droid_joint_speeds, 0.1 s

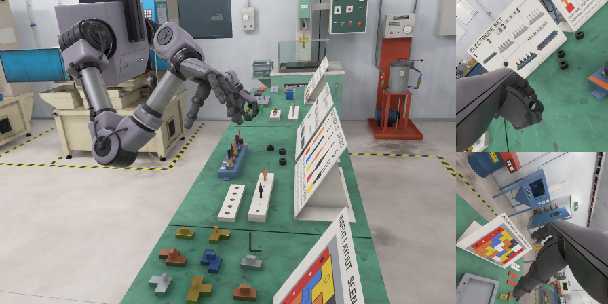R joints 25 32 122 -6 -104 -1, 483 -506 443, 2 -57 -82, 96 -23 19, 96, tips 15 -12 123, 26 105 124, 5 106 125, -16 106 122, -40 102 103. L joints -28 69 97 64 -28 1, 393 578 126, -1 3 -100, -99 12 1, 25, tips 15 -25 124, 22 -64 125, 5 -65 125, -12 -42 56, -28 -40 51. Torso joints 613. Base. Camera 670 -1210 666, -20 90 -38, 98 19 -6

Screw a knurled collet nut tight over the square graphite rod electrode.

[0.00, 0.00, 0.00, 0.00, 0.00, 0.00, 0.00, 0.000, 0.000, 0.000, 0.000, 0.000, 0.000, 0.000, 0.000, 0.000, 0.000, 0.000, 0.000, 0.000, 0.000, 0.000, -0.53, 0.15, 0.69, -1.86, 0.00, 2.19, 0.90, 0.000, 0.000, 0.000, 0.000, 0.000, 0.000, 0.000, 0.000, 0.000, 0.000, 0.000, 0.000, 0.000, 0.000, 0.000, -0.001, 0.000, 0.000, 0.00]
